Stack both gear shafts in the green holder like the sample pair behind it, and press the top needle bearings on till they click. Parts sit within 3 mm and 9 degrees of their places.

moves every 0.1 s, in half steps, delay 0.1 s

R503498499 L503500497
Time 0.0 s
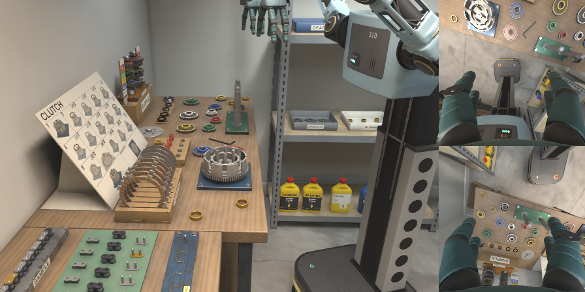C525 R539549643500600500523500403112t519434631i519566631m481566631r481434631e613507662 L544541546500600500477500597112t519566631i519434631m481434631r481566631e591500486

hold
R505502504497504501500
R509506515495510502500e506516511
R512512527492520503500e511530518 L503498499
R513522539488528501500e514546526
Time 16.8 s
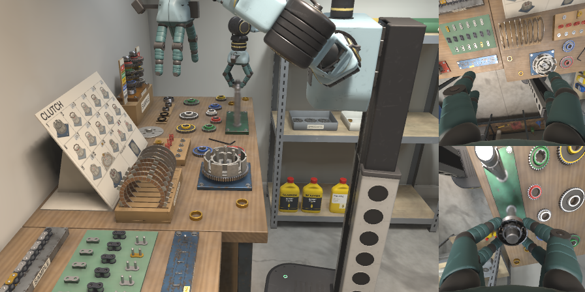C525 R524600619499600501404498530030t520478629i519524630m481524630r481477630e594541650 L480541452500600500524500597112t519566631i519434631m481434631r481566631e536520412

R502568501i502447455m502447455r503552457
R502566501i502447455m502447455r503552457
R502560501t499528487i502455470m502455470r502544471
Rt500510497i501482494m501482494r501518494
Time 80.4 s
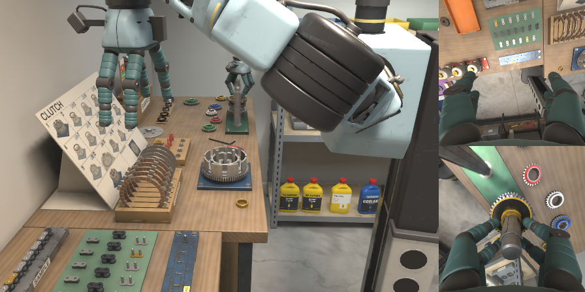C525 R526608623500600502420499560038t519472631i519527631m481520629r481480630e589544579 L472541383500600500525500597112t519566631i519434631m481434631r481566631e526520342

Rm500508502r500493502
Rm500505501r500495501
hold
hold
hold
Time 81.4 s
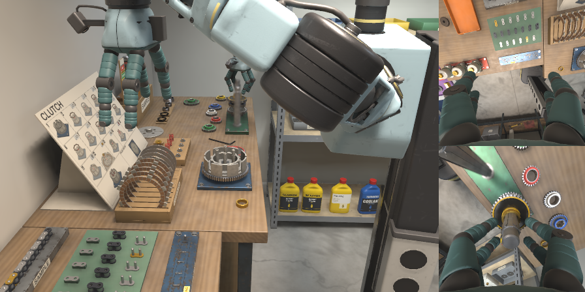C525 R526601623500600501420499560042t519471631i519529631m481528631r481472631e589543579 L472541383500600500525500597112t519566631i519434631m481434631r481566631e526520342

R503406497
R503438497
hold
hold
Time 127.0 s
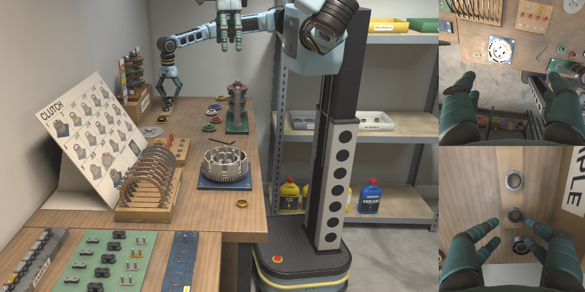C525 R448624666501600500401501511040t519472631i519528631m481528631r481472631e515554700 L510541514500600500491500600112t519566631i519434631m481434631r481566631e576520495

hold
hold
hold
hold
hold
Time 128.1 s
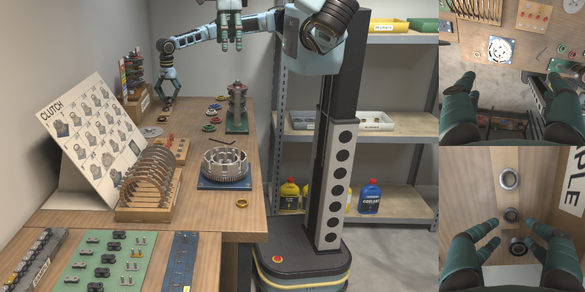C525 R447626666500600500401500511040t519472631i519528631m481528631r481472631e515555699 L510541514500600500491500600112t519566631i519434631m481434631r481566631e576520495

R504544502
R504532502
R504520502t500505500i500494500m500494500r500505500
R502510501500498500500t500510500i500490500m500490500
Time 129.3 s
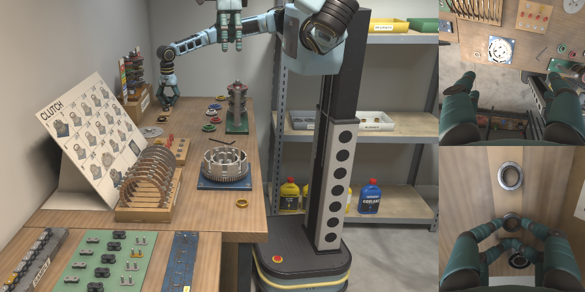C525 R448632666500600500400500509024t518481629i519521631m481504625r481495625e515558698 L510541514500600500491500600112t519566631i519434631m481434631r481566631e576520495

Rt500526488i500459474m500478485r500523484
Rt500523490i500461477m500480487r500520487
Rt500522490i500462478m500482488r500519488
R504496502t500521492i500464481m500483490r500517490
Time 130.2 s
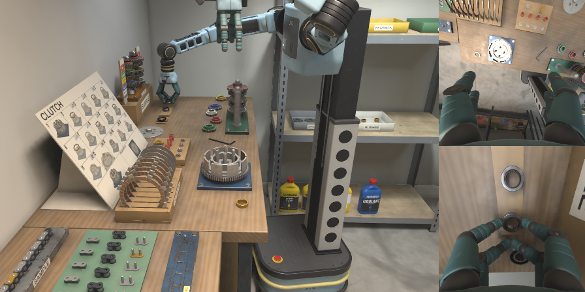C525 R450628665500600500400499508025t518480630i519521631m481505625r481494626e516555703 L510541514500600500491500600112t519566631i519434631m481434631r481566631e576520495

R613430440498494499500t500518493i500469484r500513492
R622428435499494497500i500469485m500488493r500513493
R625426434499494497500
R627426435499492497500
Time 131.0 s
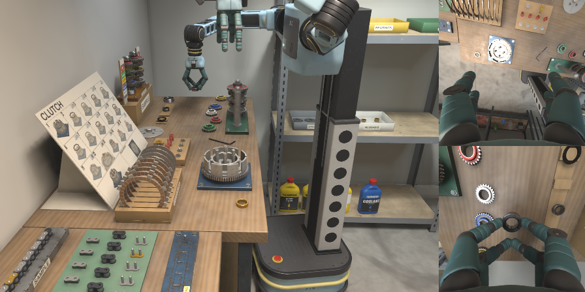C525 R484606645499600500400499501025t518480630i519521631m481505625r481494626e521546713 L510541514500600500491500600112t519566631i519434631m481434631r481566631e575520495

R625426434501494498500e486470478 Le497500501
R625426434499494497500
R625430434499492497500
R625438434499492497500
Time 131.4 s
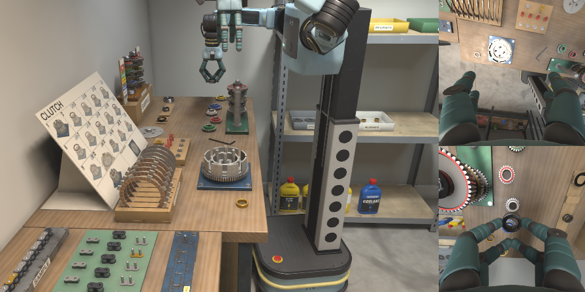C525 R503595635499600500400499498025t518480630i519521631m481505625r481494626e519541709 L510541514500600500491500600112t519566631i519434631m481434631r481566631e575520495

R621454437501492498500t500517494i500470485r500512493
R601480447
R574504463
R545514479499498497500
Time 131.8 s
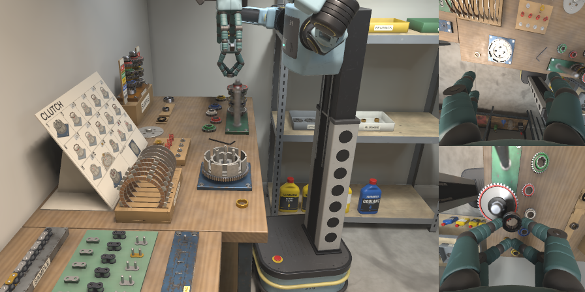C525 R519588626499600500400499494025t518480630i519521631m481505625r481494626e515538701 L510541514500600500491500600112t519566631i519434631m481434631r481566631e575520495

hold
hold
hold
hold
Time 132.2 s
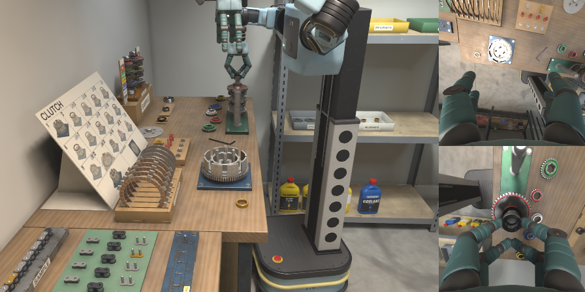C525 R523590624500600500400500494025t518480630i519521631m481505625r481494626e514539700 L510541514500600500491500600112t519566631i519434631m481434631r481566631e575520495

hold
R502500501499500502500m500489494
R501500503500500504500
R501504503
R501506503
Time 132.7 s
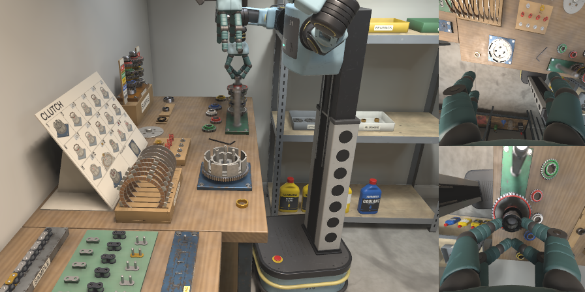C525 R523590623499600500400499494025t518480630i519521631m481505626r481494626e514539699 L510541514500600500491500600112t519566631i519434631m481434631r481566631e575520495

hold
R499504502
R502502501
hold
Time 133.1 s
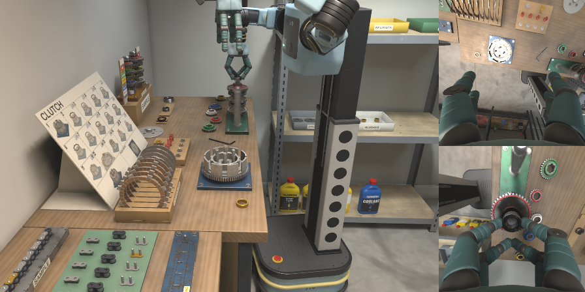C525 R523591623498600500400498494025t518480630i519520631m481505626r481494626e514539699 L510541514500600500491500600112t519566631i519434631m481434631r481566631e575520495

R505500502
R504500506
R503502503
R501504503
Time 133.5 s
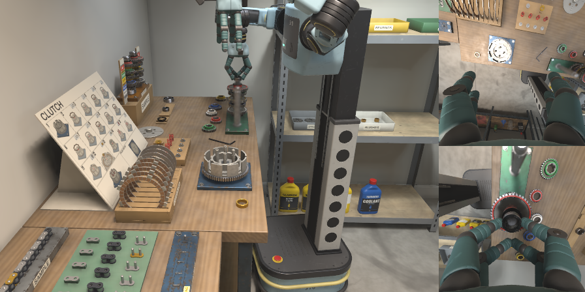C525 R523591624498600500400498494025t518480630i519520631m481505626r481494626e514540699 L510541514500600500491500600112t519566631i519434631m481434631r481566631e575520495

hold
hold
hold
hold
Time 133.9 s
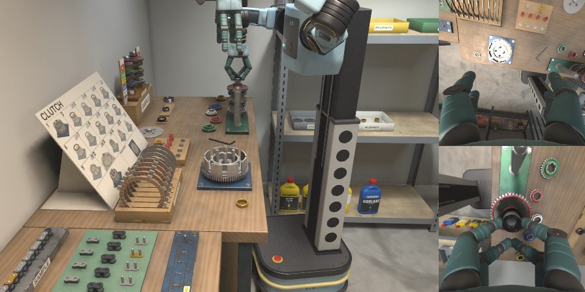C525 R523592623498600500400498494025t518480630i519520631m481505626r481494626e514540699 L510541514500600500491500600112t519566631i519434631m481434631r481566631e575520495

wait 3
R503500503
hold
hold
R501506503
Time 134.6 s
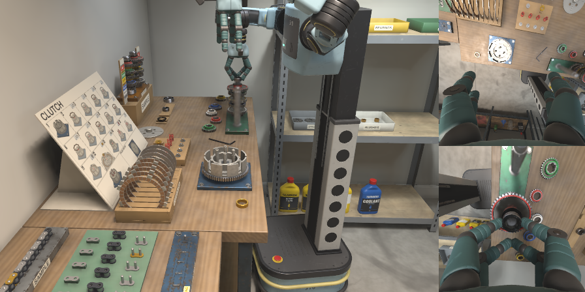C525 R523592624498600500400498494025t518480630i519520631m481505626r481494626e514540699 L510541514500600500491500600112t519566631i519434631m481434631r481566631e575520495

R501512503
R501516503
R501516503t500513496i500477490m500492495r500509495e501498498
R503512503t500504499i500492498m500497499r500503499e501496498
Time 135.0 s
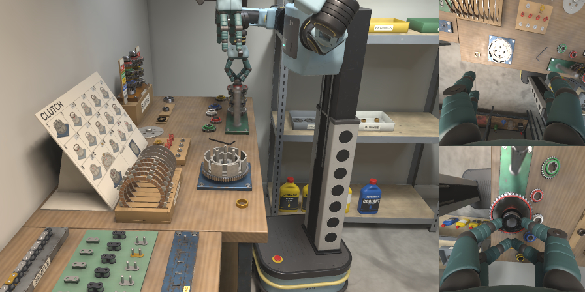C525 R523594624498600500400498494025t518479630i519521631m481505626r481494626e514541699 L510541514500600500491500600112t519566631i519434631m481434631r481566631e575520495

Rt500499500i500501500m500501500r500499500e501496498
Rt500497500i500503500m500503500r500497500
Rt500495500i500505500m500505500r500495500
Rt500492500i500506500m500515503r500486503
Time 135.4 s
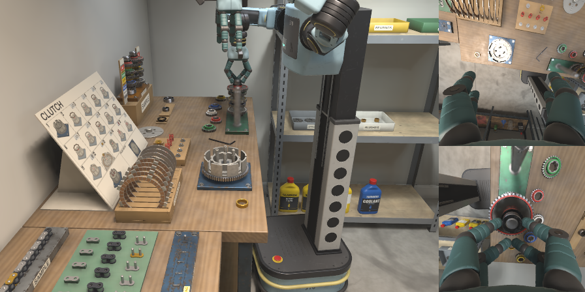C525 R523595624498600500400498494032t518476630i519524631m481508626r481491626e514540700 L510541514500600500491500600112t519566631i519434631m481434631r481566631e575520495

Rt500495501i500504500m500516504r500485504
Rt500499501m500515504r500486504
Rm500510503
Rr500495501
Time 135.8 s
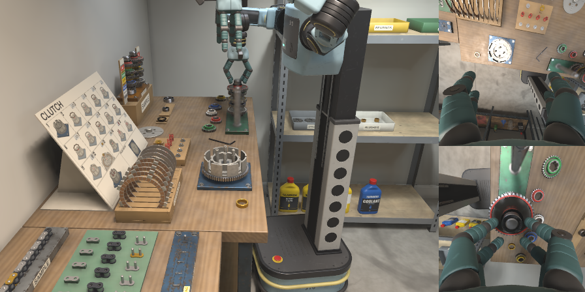C525 R523595624498600500400498494039t518472631i519528631m481524630r481476631e514540700 L510541514500600500491500600112t519566631i519434631m481434631r481566631e575520495

hold
Rm500502500r500498500
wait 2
R501490503501500498500
R501480503499500497500t500506500i500494500m500494500r500506500
R501470503t500512500i500488500m500488500r500512500
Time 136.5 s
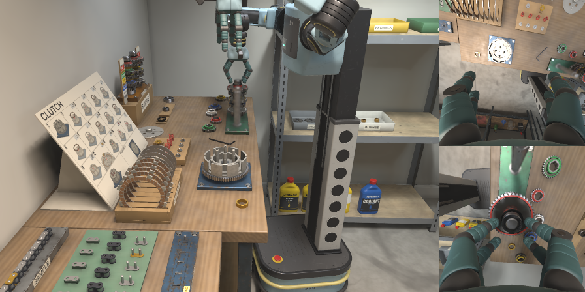C525 R523595624499600500400499494039t518473631i519528631m481528631r481473631e514540700 L510541514500600500491500600112t519566631i519434631m481434631r481566631e575520495

R501468503499500497500t500512500i500488500m500488500r500512500
R501476503t500505498i500492498m500493498r500507498
Rt500503497i500494497m500495497r500505497
Rt500508497i500489496m500489496r500511496
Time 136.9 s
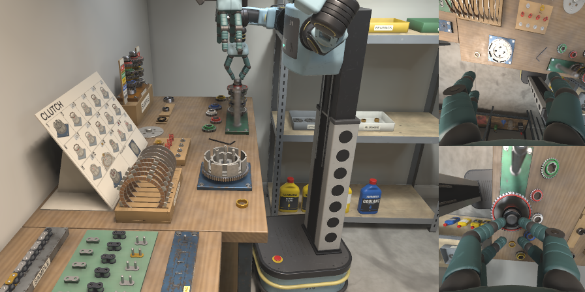C525 R523590624500600500400500494016t518484630i519516630m481516630r481484630e515538700 L510541514500600500491500600112t519566631i519434631m481434631r481566631e575520495

Rt500502501i500499501m500499501r500501501
Rt500509497i500484494m500485494r500515494
Rt500497502i500504503m500504503r500496503
R503502503t500509497i500487495m500487495r500513495
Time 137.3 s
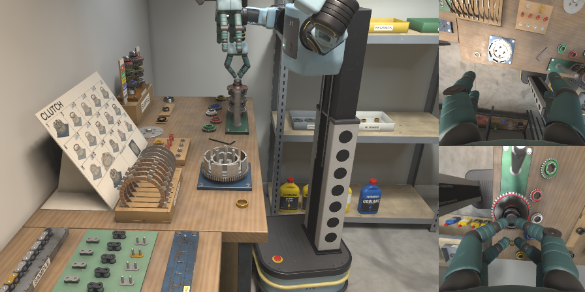C525 R523590624500600500400500494000t518490628i519507627m481507627r481493627e515538700 L510541514500600500491500600112t519566631i519434631m481434631r481566631e575520495

R503506503t500495503i500509504m500507504r500492504
R501512503
R502518501i500509503
R502520501r500496501
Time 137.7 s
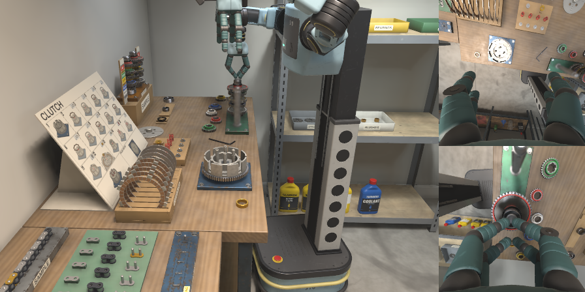C525 R523591624500600500400500494009t518487631i519512630m481512631r481488631e515539700 L510541514500600500491500600112t519566631i519434631m481434631r481566631e575520495

R504524502m500502500
R501526503i500503501
R501528503t500497501
R499518502
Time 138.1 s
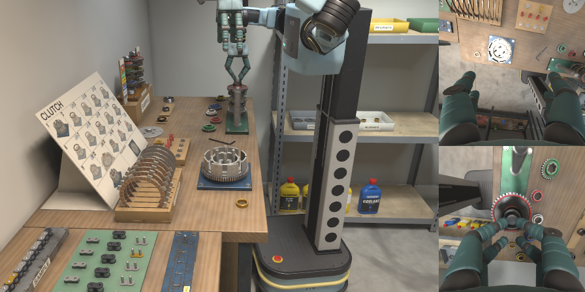C525 R523592624500600499400500494010t518488630i519513630m481514631r481486631e515539701 L511541514500600500491500600112t519566631i519434631m481434631r481566631e575520495

R499510502t501489502i500510502m500507500r500493500
R499500502t501479502i500520502m500514500r500486500
R501492503t501477502i500523502
R504490502t500476502
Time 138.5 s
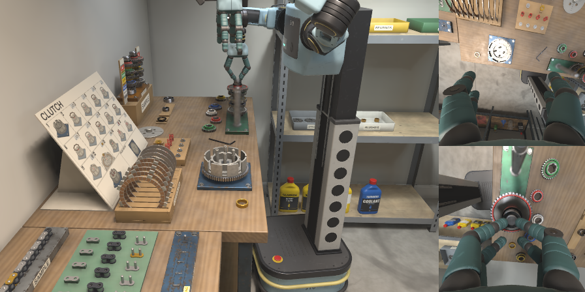C525 R523592624500600499400500494028t519478631i519522631m481522631r481478631e515540700 L510541514500600500491500600112t519566631i519434631m481434631r481566631e575520495

Rt500497500i500504500
Rt500505500i500497500
Rt500508500i500495500
R501500503
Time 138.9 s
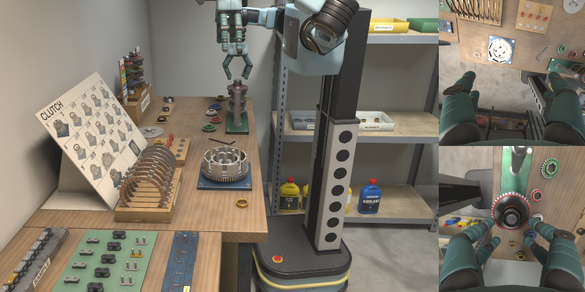C525 R523591624500600500400500494046t519469631i519531631m481528631r481472631e514539700 L510541514500600500491500600112t519566631i519434631m481434631r481566631e575520495

R501504503
R501506503
R504510502
R504514502
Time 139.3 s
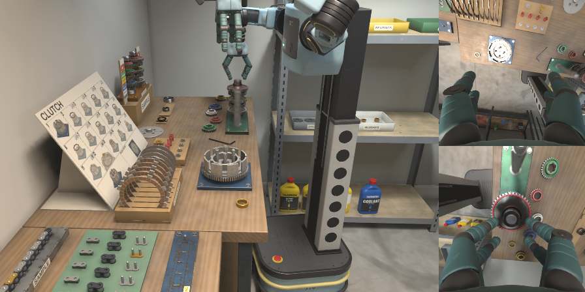C525 R523591624500600500400500494041t519472631i519529631m481528631r481472631e514539700 L510541514500600500491500600112t519566631i519434631m481434631r481566631e575520495

R504516502
R501516503
R501514503t500506500i500493500m500494500r500506500
R501508503500498500500i500489500m500490500r500510500
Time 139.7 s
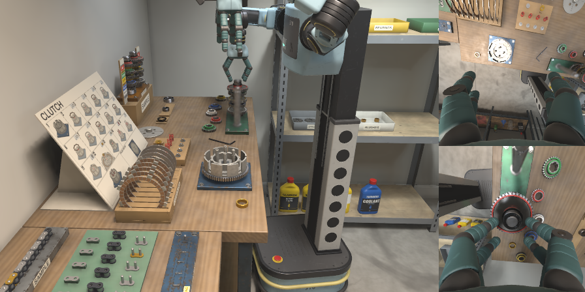C525 R523594624500600500400500494041t519472631i519529631m481528631r481472631e514540700 L510541514500600500491500600112t519566631i519434631m481434631r481566631e575520495

R501504503500496500500t500506500i500494500m500495500r500505500
Rt500506500i500494500m500495500r500505500
Rt500508498i500488496m500490497r500511497
Rt500522490i500467483m500469485r500531485
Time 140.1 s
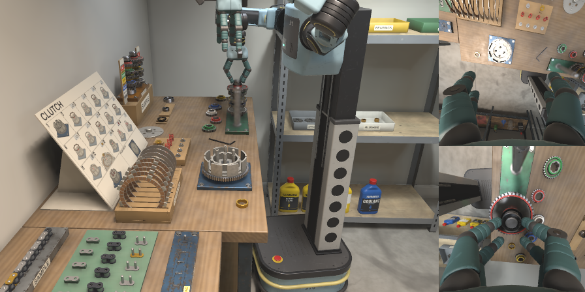C525 R523594624500600500400500492027t519478632i519522632m481519631r481481631e514541700 L510541514500600500491500600112t519566631i519434631m481434631r481566631e575520495

Rt500532482i500454468m500458471r500542471
R501498503t500526487i500461477m500473483r500527483
R501496503t499521490i500467482m500485491r500515491
Rt499519492i500470485m500488494r500511494
Rt499518493i500472487m500490495r500510495
Rt500517493i500473487m500491495r500509495
